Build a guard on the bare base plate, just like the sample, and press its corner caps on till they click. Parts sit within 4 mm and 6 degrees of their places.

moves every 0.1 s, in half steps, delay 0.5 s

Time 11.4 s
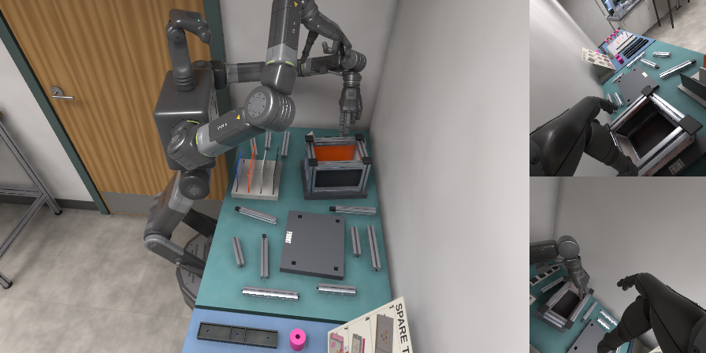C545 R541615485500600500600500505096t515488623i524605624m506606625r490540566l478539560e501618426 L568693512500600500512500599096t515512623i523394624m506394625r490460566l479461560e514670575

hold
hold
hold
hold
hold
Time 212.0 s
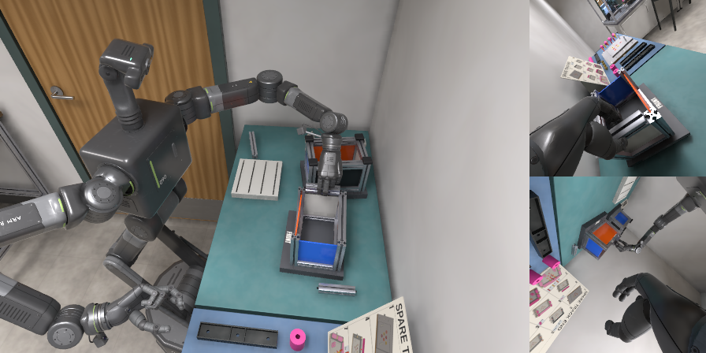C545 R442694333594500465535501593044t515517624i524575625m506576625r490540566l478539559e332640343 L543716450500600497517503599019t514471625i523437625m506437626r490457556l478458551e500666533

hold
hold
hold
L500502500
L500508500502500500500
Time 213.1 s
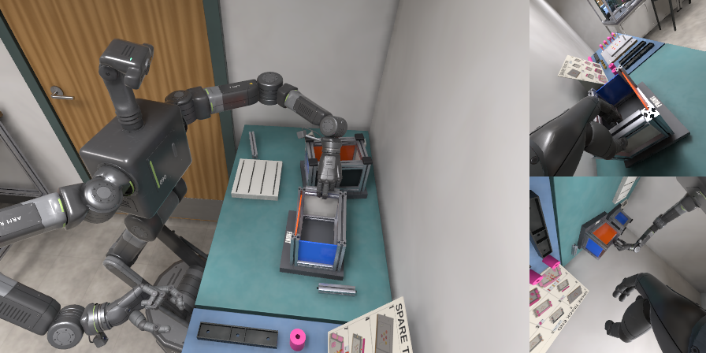C545 R442694333594500465535501593044t515517624i524575625m506576625r490540566l478539559e332640343 L543719450500600498517502599019t514471625i523437625m506437626r490457556l478458551e500668532

L502500502t500489497i499505499m500506498
L502498502t501500500i500501500m500501500
L500496502t500501500i500499500m500499500
L500490502t500501500i500498500m500498500
L502468502t500501500i500498500m500498500
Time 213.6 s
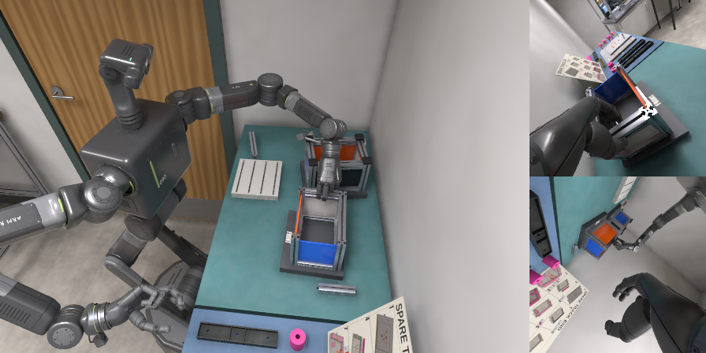C545 R442694333594500465535501593044t515517624i524575625m506576625r490540566l478539559e332640343 L543721450500600498517502599019t514471625i523437625m506437626r490457556l478458551e500668532

L497444508500496500500t500502500i500497500m500497500e495472512
L478442540500482500500t500508499i500492499m500492499r500502504l500501503e475464556
L455456578500468500500t500512499i500487499m500488499e451470602
L442478607500456500500t500512500i500487500m500487500r500502507l501502506e425484626
L435496619500452500500i500492500m500492500l500501504e406494628
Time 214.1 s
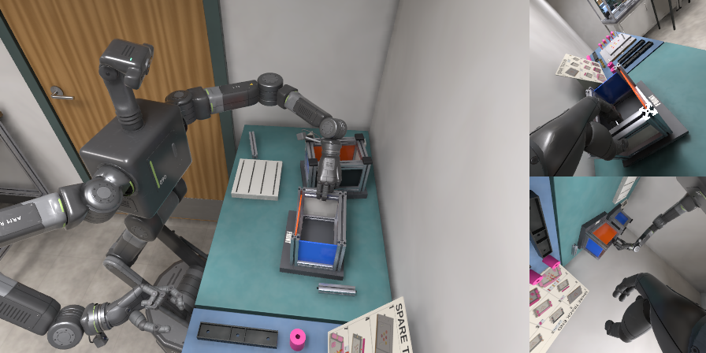C545 R442694333594500465535501594044t515517624i524575625m506576625r490540566l478539559e332640343 L543717450500600498517502599024t515474625i523434626m506434626r490457556l478458551e500667532

L433510619500448502500r500500504l500500502
L434514617500448502500t501501500r500500502l500500502
L436520615502446502500r500500502l501501503
L436522615502444502500r500500502
L438524613500442502500
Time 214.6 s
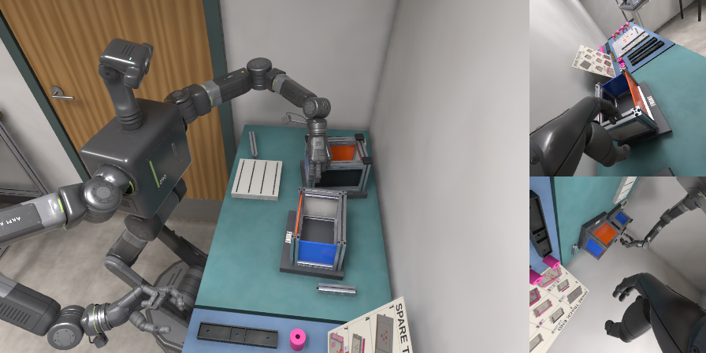C545 R442694333594500465535501594044t515517624i524575625m506576625r490540566l478539559e332640343 L532710469502600499488502599051t514486625i524420625m506420626r490459562l479461556e485661556

L438526613500442502500
L438530613502442502500
L438532613502442502500e346524521
L440532609502444502500e347524509
L440534611500444502500e346520492
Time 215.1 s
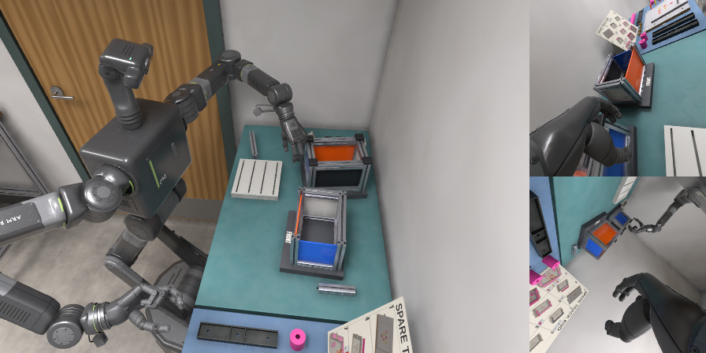C545 R441694333594500465535502594044t515517624i524575625m506576625r490540566l478539559e332640343 L513715502502600499439502579053t515487625i524419625m506419625r490459566l479461560e452667580

L438540611502446502500e353512479
L440540609502446502500e364506470
L440546607502448502500e381508459
L443550605500452502500
L449556598500458502500e419482465
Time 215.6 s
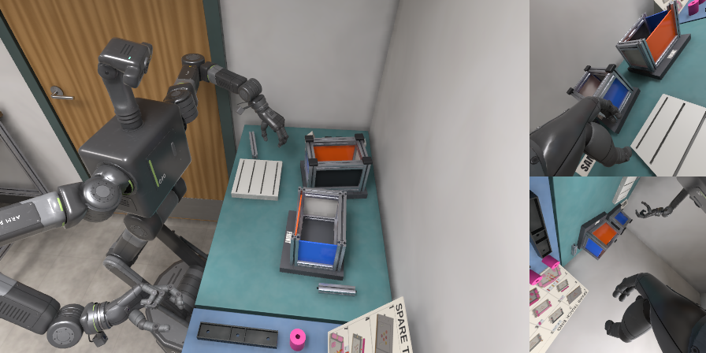C545 R441694333594500465535501594044t515517624i524575625m506576625r490540566l478539559e332640343 L497724531501600499408502539053t515487625i524419625m506419625r490459566l479461560e413672584

L456562585500464502500e454462478
L471562556502474502500e485466493
L488556525502486500500e508482503
L499538506502494500500e509490507
L502514500e500496502
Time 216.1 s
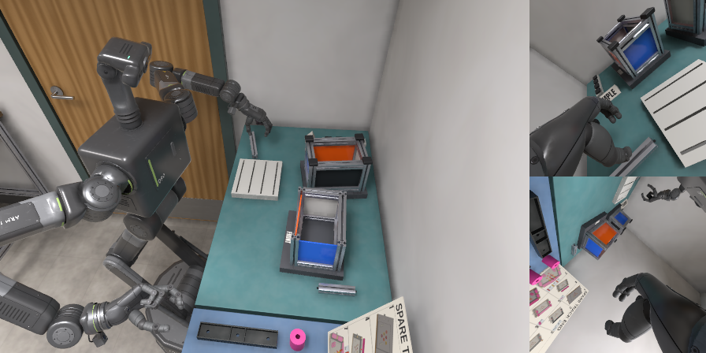C545 R441694333594500465535501594044t515517624i524575625m506576625r490540566l478539559e333640342 L483735555501600499400501501053t515487625i524419625m506419625r490459566l479461560e385673575

hold
L500498498500500500500
hold
L502510498t500495500i500505501m500505500
L502532498e510506505
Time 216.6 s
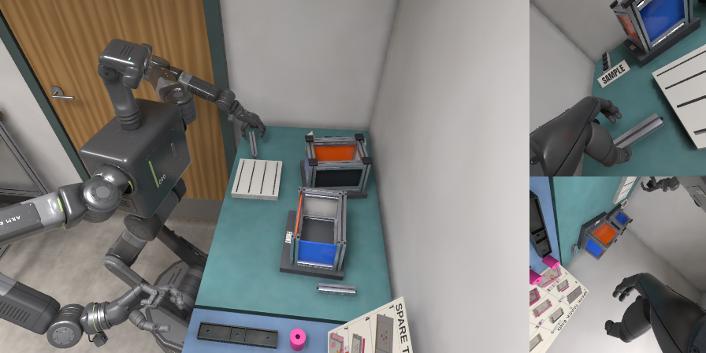C545 R442694333594500465535502594044t515517624i524575625m506576625r490540566l478539559e332640342 L479747563500600500401500488053t515487625i524419625m506419625r490459566l479461560e385668576

L502548498t500495500i500505500m500505500e521504510
L502552500t500495500i500506500m500505500e521508510
L502542500i500506500m500505500e513514507
L502530500t500496500i500505500m500505500
L502516498t500495500i500506500m500505500
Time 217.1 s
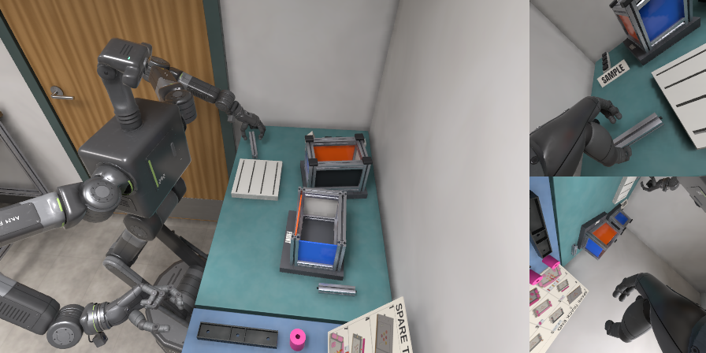C545 R441694333594500465535501594044t515517624i524575625m506576625r490540566l478539559e332640342 L479749562500600500401500488046t515484625i524422626m506423625r490459566l479461560e385669576

Lt500495500i500506500m500505500
Lt500495500i500506500m500505500
Lt499495500i500506500m500505500
Lt499494500i500507500m500505500
Lt500497500i500501500m500505500
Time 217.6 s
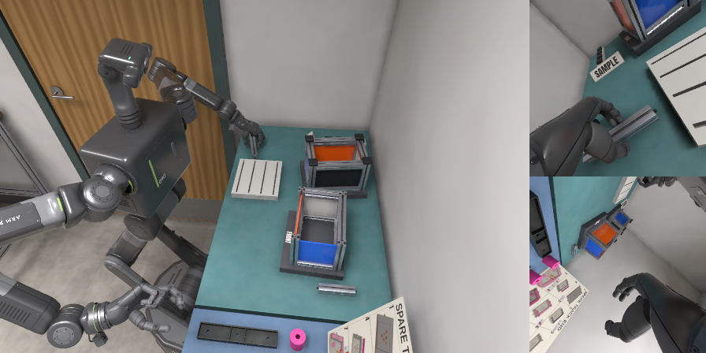C545 R441694333594500465535502594044t515517624i524575625m506576625r490540566l478539559e332640342 L479759562500600500401500488032t515478625i523431626m506430625r490459566l479461560e389672578

Lt500497499i500503499m500501499
Lt501489497i499506498m500504498r500500499l500499499
L500500498t501482495i499511497m500507497r500500497l501500497
Lt502478493i498512496m500509496
Li498512496m500509496r500500497l501500497
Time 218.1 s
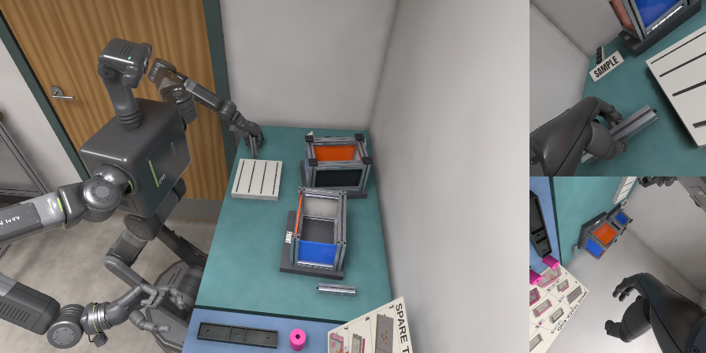C545 R441694333594500465535502593044t515517624i524575625m506576625r490540566l478539559e332640342 L479759562500600500401500488021t515473625i524437626m506436626r490459566l479461560e389673578

Lt502478493i498513496m500510496r500500497l501500497
hold
Lr500500497l500500498
hold
Lm499509496r500499497l500499498
hold
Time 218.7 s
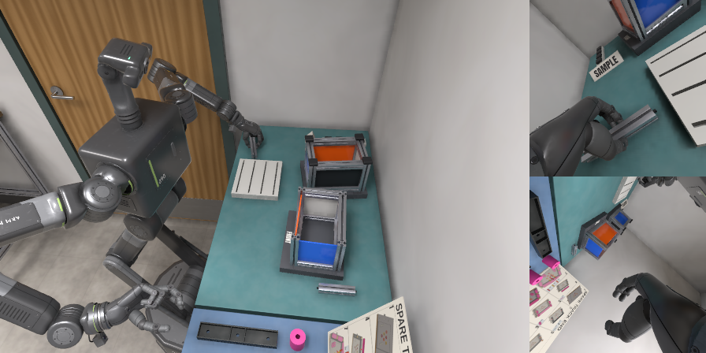C545 R441694333594500465535502593044t515517624i524575625m506576625r490540566l478539559e332640342 L479759562500600500401500488019t515471625i524438626m507437625r490460561l480461555e389673577

hold
L502476500r499499498l500499499
L506450503
L523430510500502500500
L545424512500504500500t503478493r500499499l500499499
L560422481500506500500
L565424442500506500500e549490514
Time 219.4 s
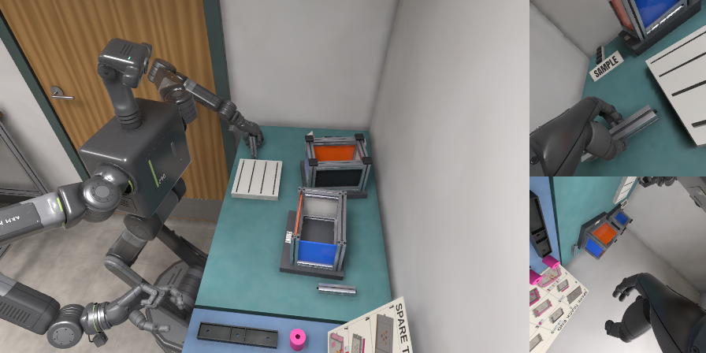C545 R441694333594500465535502593044t515517624i524575625m506576625r490540566l478539559e332640342 L479758562500600500401500488019t515472625i525438626m506437625r490459557l479460552e389672577

L560432411502506500500e553516517
L555436396502508500500e567520520
L548444392500508500500e583520517
L548448388500508500500e599522517
L546454386500506500500
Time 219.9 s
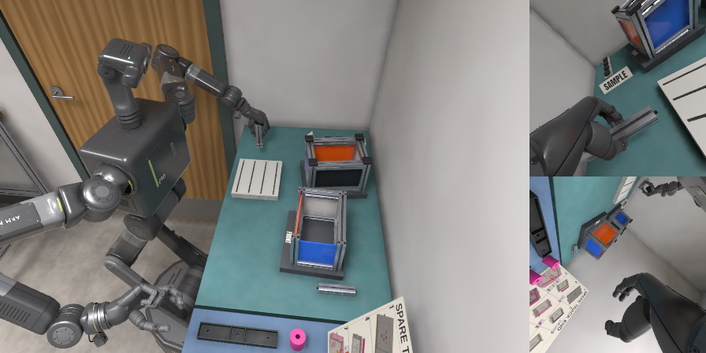C545 R442694333593500465535502593044t515517624i524575625m506576625r490540566l478539559e332640342 L491738557500600500400500492019t515472625i525438626m506437625r490457556l478458551e398660581

L544454383500508500500
L540458383500508500500
L539460381500508500500
L537462379500508500500t504478493
L537464379502508500500
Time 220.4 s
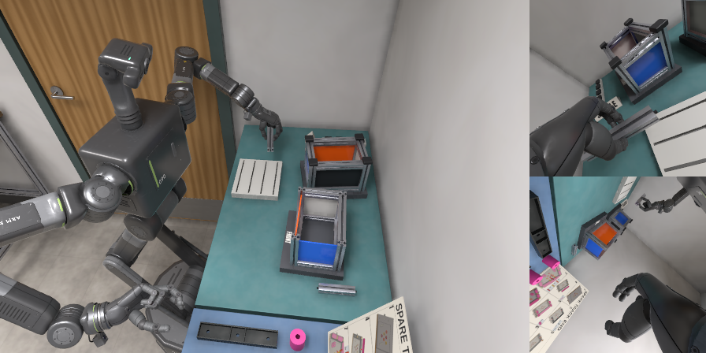C545 R441694333593500465535502593044t515517624i524575625m506576625r490540566l478539559e332640343 L502725531500600500400500498019t515472625i525438626m506437625r490457556l478458551e421665585

L535466377502508500500
L533468374500508500500e636488412
L531472376500506500500e621484404
L529472374500506500500e610482395
L525478376500506500500e594484390
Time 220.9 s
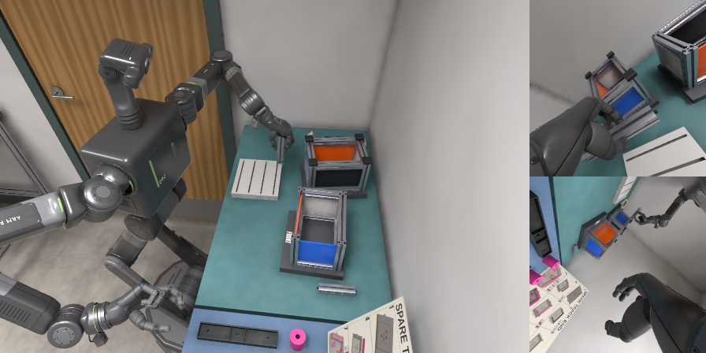C545 R442694333593500465535502593044t515517624i524575625m506576625r490540566l478539559e332640343 L512715498500600501400500505019t515472625i525438626m506437625r490457556l478458551e459667577

L525478372500508500500e583484381
L521484373500508500500e569486380
L517488371e557490377
L513496377500504498500e545492381
L509502380500506498500
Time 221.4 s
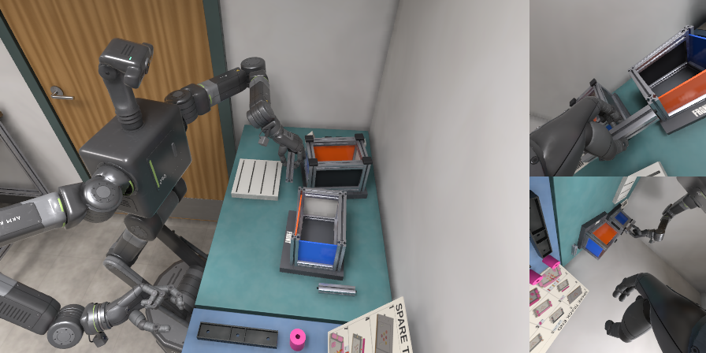C545 R441694333593500464536502593044t515517624i524575625m506576625r490540566l478539559e332640343 L519709470500600501401500511019t516472625i525438626m506437625r490457556l478458551e490663551

L501510400
L495516421
L494524453498502500500
L496528478
L498518496
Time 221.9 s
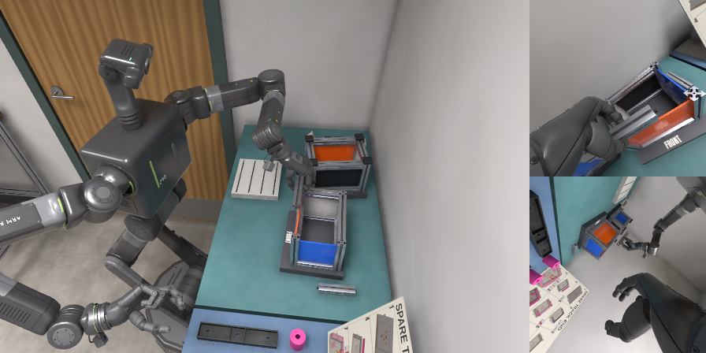C545 R442694332593500464536501593044t515517624i524575625m506576625r490540566l478539559e332640343 L522708434500600502401500516019t516472625i525438626m506437625r490457556l478458551e503661520

hold
hold
hold
hold
hold
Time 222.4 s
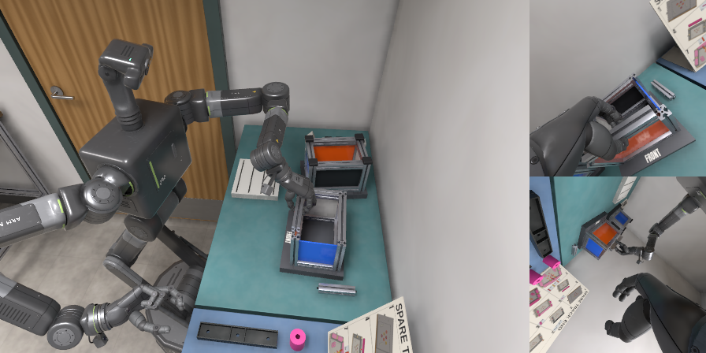C545 R442694333594500465535501593044t515517624i524575625m506576625r490540566l478539559e332640343 L521713425500600502402500517019t516472625i525438626m506437625r490457556l478458551e505664508

hold
L502498504
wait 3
L500504504498498496500
L500508504497498494500
L500512504496498496500
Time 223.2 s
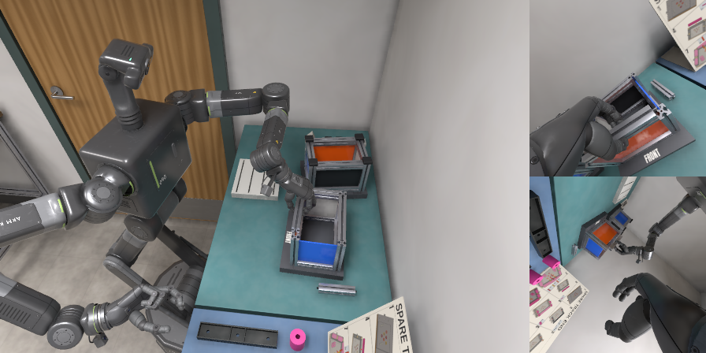C545 R442694333594500465535501594044t515517624i524575625m506576625r490540566l478539559e332640343 L521713425500600502402500518019t516472625i525438626m506437625r490457556l478458551e505665509

L502512502
L502512502
L502512502e500500500
L502510502
L502506500
L500504502
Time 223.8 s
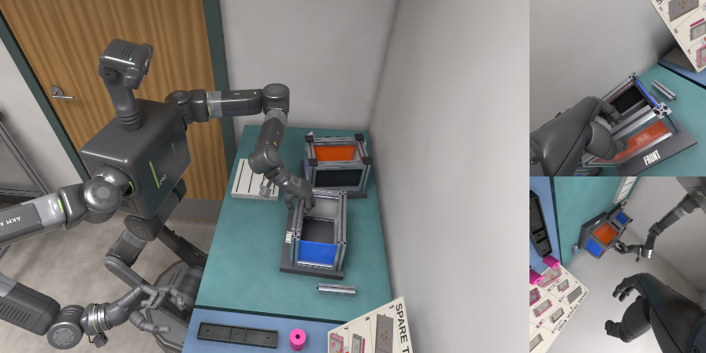C545 R442694333594500465535501594044t515517624i524575625m506576625r490540566l478539559e332640343 L521715426503600500401503516019t516472625i525438626m506437625r490457556l478458551e505666509

L500500502
hold
hold
L502502502500500498500
L502508502498500496500
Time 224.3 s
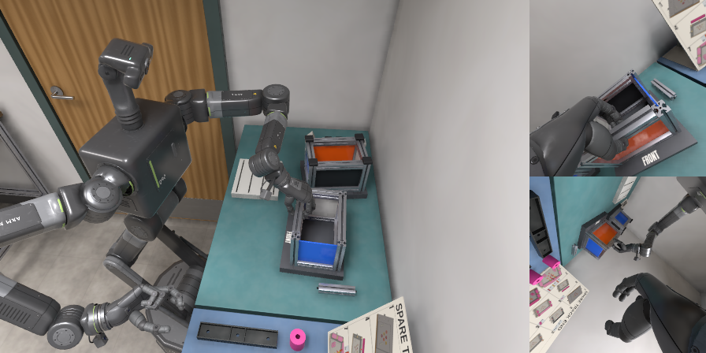C545 R442694333594500465535501594044t515517624i524575625m506576625r490540566l478539559e332640343 L521718425503600500401503516019t516472625i525438626m506437625r490457556l478458551e505667509

L500512502
L502510502
L502508502
L502506502
hold
hold
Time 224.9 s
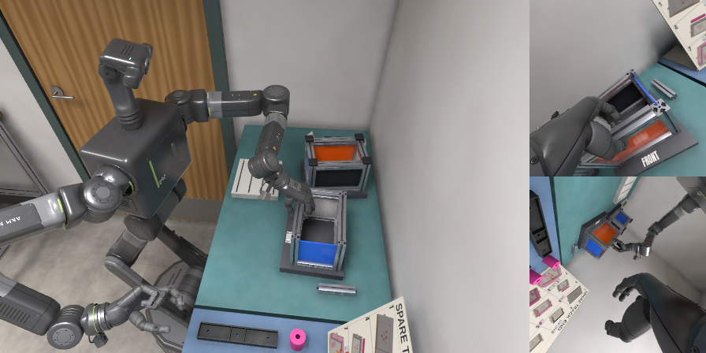C545 R442694333594500465535501594044t515517624i524575625m506576625r490540566l478539559e332640343 L521720426505600499401505516019t516472625i525438626m506437625r490457556l478458551e505668509

R531498513506504497500 Lt502489497i498507498m500504498
R564500524515506493500 L502498502t500501500i500501500m500501500
R597500537529510491500 L502496500i500499500m500499500
R612498546539514487500 L502492500t500501500i500498500m500498500
R621496557551514488500 L502472500t500501500i500498500m500497500
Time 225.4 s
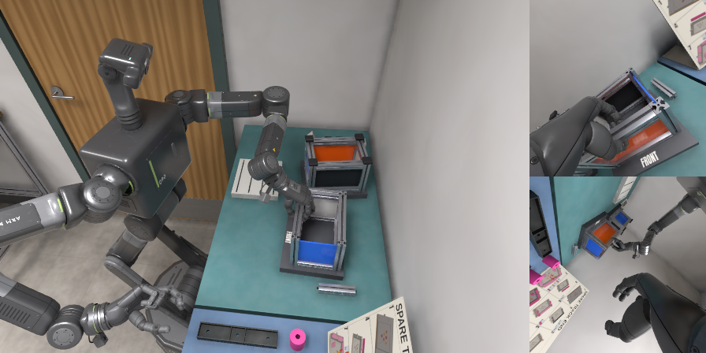C545 R442694333593500464536501593044t515517624i524575625m506576625r490540566l478539559e332640343 L521721426505600499401505516019t516472625i525438626m506437625r490457556l478458551e505669509

R621498561559510489500 L501450506t500502500i500497500m500497500
R621498563567506494500 L506428529t500507499i500490499m500492500r500500503l500501503e498462528
R619498563568502500500 L509422553t500509500i499488499m500490500r500501504e493456552
R617494562567498510500 L515424582t500506500r500502507l501502506
R613492562565494520500 L515436600i499496500l500501504
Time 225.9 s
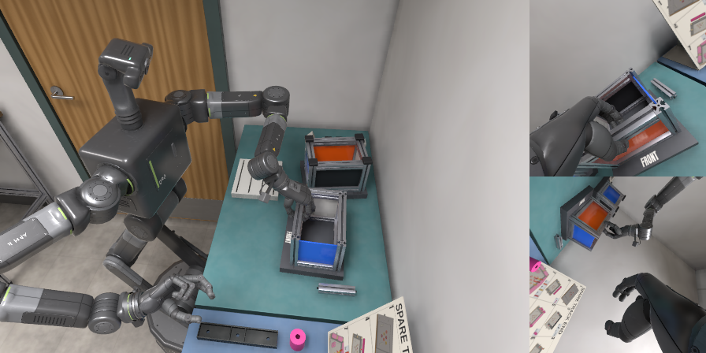C545 R467694342590505456543468584044t515517624i524575625m506576625r490540566l478539559e344659328 L521718425505600499401505516025t515475625i525435626m507435625r490457556l478458551e505668509

R611492560559494531500 L516448610r500500504l500500503
R607492560555494539500e623488497 L514454610i500501500r500500502l500500502e459486603
R595490557546494546500e618458504 L514466594r500500502e460486587
R584490550538496550500e609438512 L512474573
R578492547532500551500 L508484549r500500502l500500501
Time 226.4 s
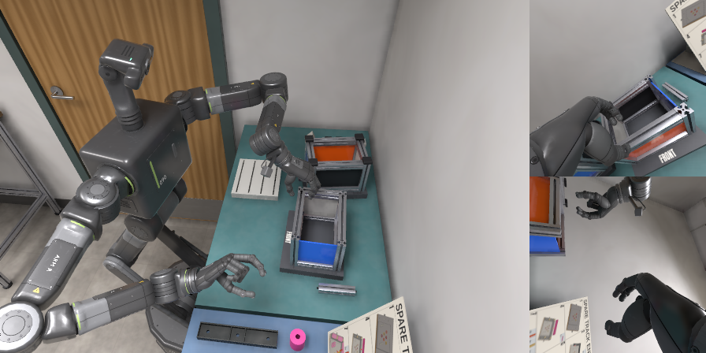C545 R494695356588531465546433558044t515517624i524575625m506576625r490540566l478539559e378672316 L524702440505600499401505516043t515483625i524423625m507424625r490459562l479460556e502659524

R574494545526504552500 L502490522
R570494544521508556500
R566494544519514556500e606390570 L498498500l501500501
R558494545517518556500e599406579
R534494543515522558500e584432578
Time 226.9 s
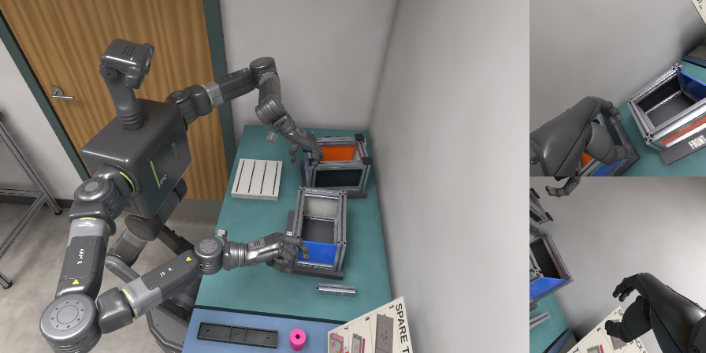C545 R518695370568572488571438533044t515517624i524575625m506576625r490540566l478539559e408663318 L528694461505600499401505516043t515483625i524424625m507424625r490459565l478460558e493657545

R509496539515526558500
R474498522512524547500
R452498502507516531500
R459496492503508514500
hold
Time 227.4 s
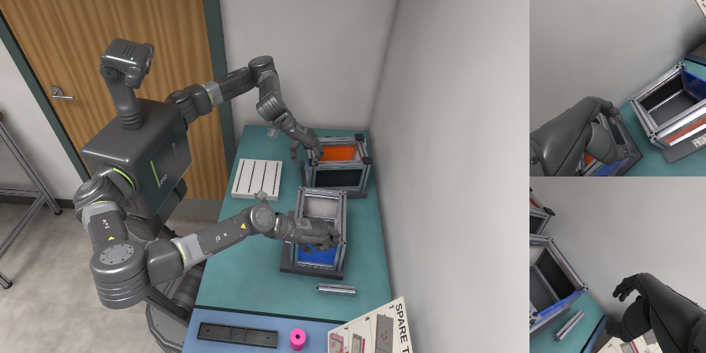C545 R532696382525597496596476515044t515517624i524575625m506576625r490540566l478539559e433640335 L528694462505600499401505516043t515483625i524424625m507424625r490459566l479461560e493657545

hold
R500500500500500502500
hold
hold
R496498500
